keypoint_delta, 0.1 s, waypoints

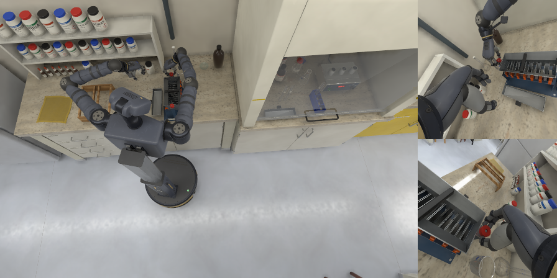R -296 1468 1085, 0 100 1, -99 0 -12, 26, tips 15 23 124, 24 64 125, 6 64 125, -10 40 66, -21 39 59. L -474 1306 952, 0 100 0, -64 0 -76, 46, tips 15 -16 124, 24 -77 126, 7 -77 125, -10 -40 66, -21 -39 60. Base. Camera 1690, -1 93 36, 100 1 0

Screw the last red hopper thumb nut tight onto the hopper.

R500500500496500496504500502t500501500i500496500m500496500r500500500l500500500 L501500500502500504496500497t500500500i500500500m500500500r500500500l500500500 B500500500
